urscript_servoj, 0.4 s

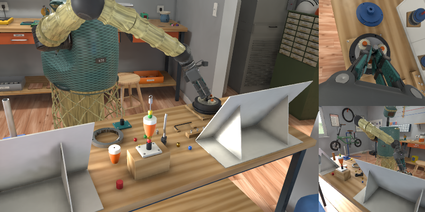R joints 116 0 64 103 78 39 62, 652 335 99, 35 43 -83, 78 -62 0, 13. Torso joints 556. Camera 1502 -578 613, -72 54 -44, 58 81 5
servoj([2.0167, 0.0027, 1.1111, 1.7986, 1.3636, 0.6820, 1.0866])
rq_move(226)
set_torso([0.556])

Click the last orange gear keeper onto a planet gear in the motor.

servoj([2.0166, 0.0024, 1.1125, 1.7979, 1.3723, 0.6825, 1.0814])
rq_move(255)
